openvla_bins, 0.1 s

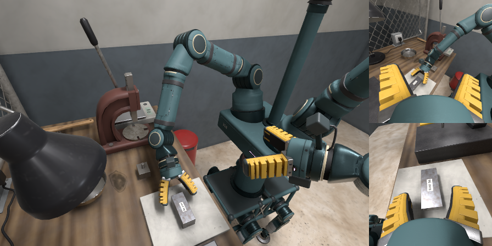R -17 232 612, 32 91 -26, -91 21 -36, 69. L 148 52 413, -79 -15 59, 58 -46 67, 87. Camera 597, 5 -80 -60

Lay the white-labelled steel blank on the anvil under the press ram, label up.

128 130 127 128 128 128 199 128 128 128 128 128 128 254
